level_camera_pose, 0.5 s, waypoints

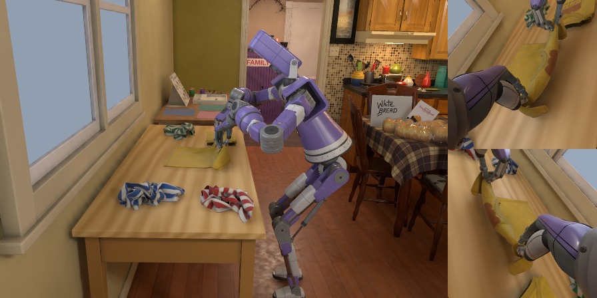R 10 533 1993, 0 100 5, -79 3 -61, 0, tips 16 43 122, 21 58 125, 5 58 124, -13 54 122. L 13 533 1742, 1 100 -10, 79 -7 -61, 0, tips 17 -46 122, 22 -59 126, 5 -52 123, -12 -51 122. Base. Camera 1450, 1 30 95, 100 -2 0
R502633748500600505421503439000t500500500i500500500m500500500r500500500 L503633686501600490579493439000t500500500i500500500m500500500r500500500 B500500500

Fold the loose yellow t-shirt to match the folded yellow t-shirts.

R505640748500599516429511431000t500510496i499492497m500498499 L506640691501597474566480428000t504466478i498526487m500508495r500499500
